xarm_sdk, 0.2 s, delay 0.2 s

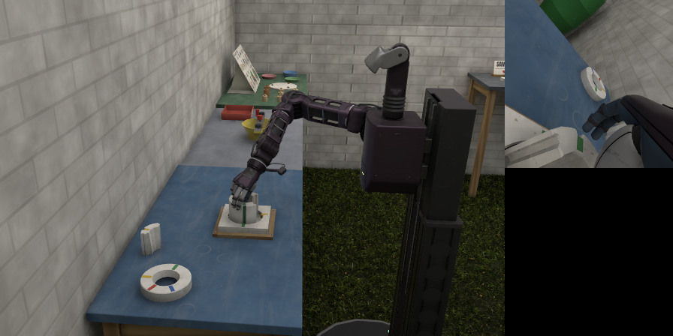R 501 45 95, 30 7 -95, 33 93 17, 47, tips 13 10 104, 20 70 105, 4 71 105, -8 34 55, -18 33 50. Base. Camera 322 1437 807, 10 -92 -39, -99 -10 0
arm.set_servo_cartesian([501.3, 45.4, 95.0, 169.7, 15.0, 157.7])
arm.set_gripper_position(500)
arm.move_thumb(12.5, 10.2, 104.2)
arm.move_index(19.8, 70.0, 105.0)
arm.move_middle(4.4, 70.6, 104.8)
arm.move_ring(-7.9, 34.1, 55.4)
arm.move_little(-17.6, 32.5, 50.4)
base.move(0.0, 0.0, 0.0)

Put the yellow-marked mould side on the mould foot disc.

arm.set_servo_cartesian([500.4, 45.0, 137.8, 169.7, 14.9, 157.7])
arm.set_gripper_position(460)
arm.move_thumb(12.6, 10.8, 103.5)
arm.move_index(20.1, 67.2, 105.0)
arm.move_middle(4.9, 67.2, 104.8)
arm.move_ring(-8.0, 34.2, 54.8)
arm.move_little(-17.4, 32.5, 50.5)
base.move(-0.1, -0.2, 0.0)
